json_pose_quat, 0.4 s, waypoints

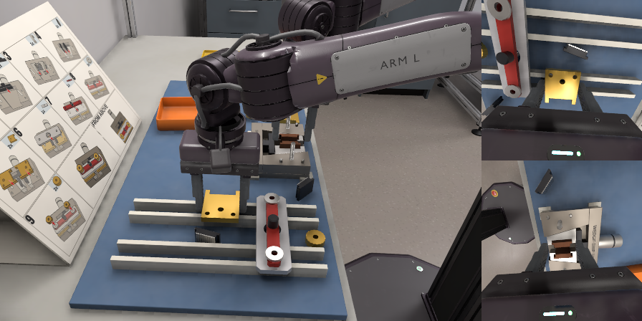R 419 29 76, 0 0 -100, 100 2 0, 50. L 537 198 45, 0 0 -100, 100 1 0, 58. Base. Camera 490 641 450, 3 -81 -59, -100 -5 2
{"right": {"position": [0.419, 0.029, 0.076], "rotation": [0.001, 0.701, 0.713, 0.001], "gripper": 0.050}, "left": {"position": [0.537, 0.198, 0.045], "rotation": [0.001, 0.704, 0.711, 0.002], "gripper": 0.058}, "base": [0.000, 0.000, 0.000]}

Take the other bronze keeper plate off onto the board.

{"right": {"position": [0.419, 0.028, 0.057], "rotation": [0.001, 0.701, 0.713, -0.001], "gripper": 0.010}, "left": {"position": [0.536, 0.198, 0.044], "rotation": [0.000, 0.704, 0.711, 0.001], "gripper": 0.070}}
